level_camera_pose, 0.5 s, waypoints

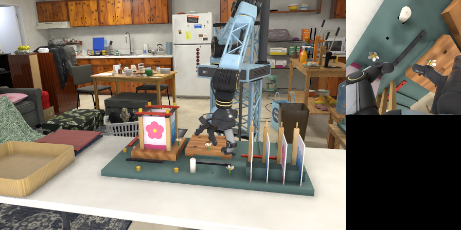R 169 443 1061, -6 99 13, -42 -14 90, 42, tips 0 -34 158, 30 125 157, 0 32 160, -30 123 159. Base. Camera 542, -1 27 96, 100 3 0
R542611515494599513458486590042t500500500i500500500m500500500r500500500 B500500500

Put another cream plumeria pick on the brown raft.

R549619496495599513462486592043t500499500m500499500r500503497
